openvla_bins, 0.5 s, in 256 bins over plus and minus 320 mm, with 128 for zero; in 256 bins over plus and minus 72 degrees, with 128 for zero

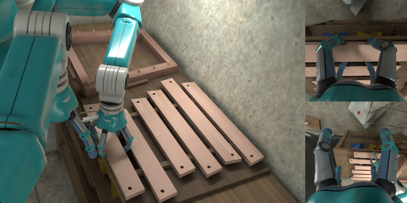R -177 74 615, -10 79 61, 28 -56 78, 126, tips 0 -73 123, 72 0 123, 0 72 123, -72 0 123. L -117 115 940, -10 78 62, -93 -28 21, 74, tips 0 43 124, 44 0 123, 0 -44 123, -45 0 123. Base. Camera 1508, 9 -79 -60

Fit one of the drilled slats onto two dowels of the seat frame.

128 128 128 128 128 128 255 128 128 128 128 128 128 128 128 128 128 128 128 129 121 123 128 128 128 111 128 121 125 118 128 124 128 137 124 138 128 124 128 128 128
